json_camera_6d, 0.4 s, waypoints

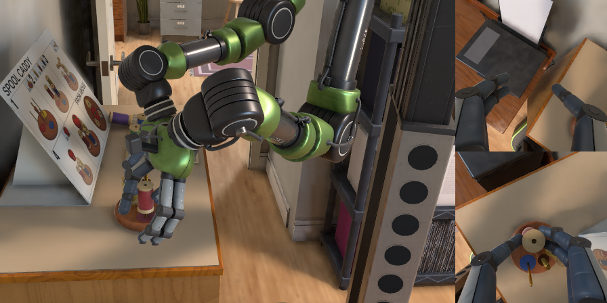R -158 75 1027, -28 94 19, -94 -31 16, 23, tips 0 -20 145, 12 20 146, -12 21 146. L -135 103 790, -45 88 15, -58 -41 70, 67, tips 0 43 145, 12 -42 146, -12 -42 146. Base. Camera 1629, 5 -88 -47
{"right": {"position": [-0.158, 0.075, 1.027], "rotation": [-0.210, 0.136, -0.968, -0.937, -0.310, 0.160], "gripper": 0.023, "thumb": [0.000, -0.020, 0.145], "index": [0.012, 0.020, 0.146], "middle": [-0.012, 0.021, 0.146]}, "left": {"position": [-0.135, 0.103, 0.790], "rotation": [-0.678, -0.227, -0.699, -0.584, -0.411, 0.700], "gripper": 0.067, "thumb": [0.000, 0.043, 0.145], "index": [0.012, -0.042, 0.146], "middle": [-0.012, -0.042, 0.146]}, "base": [0.000, 0.000, 0.000]}

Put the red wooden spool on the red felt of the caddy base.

{"right": {"position": [-0.159, 0.092, 1.036], "rotation": [-0.210, 0.134, -0.968, -0.937, -0.312, 0.160], "gripper": 0.008, "thumb": [0.000, -0.007, 0.141], "index": [0.012, 0.011, 0.143], "middle": [-0.012, 0.008, 0.141]}, "left": {"position": [-0.135, 0.103, 0.790], "rotation": [-0.678, -0.226, -0.699, -0.584, -0.412, 0.700], "gripper": 0.068, "thumb": [0.000, 0.043, 0.145], "index": [0.012, -0.041, 0.146], "middle": [-0.012, -0.041, 0.146]}, "base": [0.000, 0.000, 0.000]}
